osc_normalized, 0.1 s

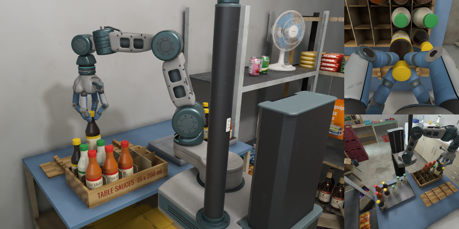R 495 246 266, 0 0 -100, 70 71 0, 18, tips 0 -19 155, 18 0 156, 0 19 156, -19 0 156. Base. Camera -469 641 613, 73 -60 -32, -63 -78 1

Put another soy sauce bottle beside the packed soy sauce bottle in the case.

[-0.001, -0.002, -0.035, 0.012, -0.005, 0.000, 0.96, 0.000, 0.000, 0.000, 0.000, 0.000, 0.000, 0.000, 0.000, 0.000, 0.000, 0.000, 0.000, 0.000, 0.000, 0.000]
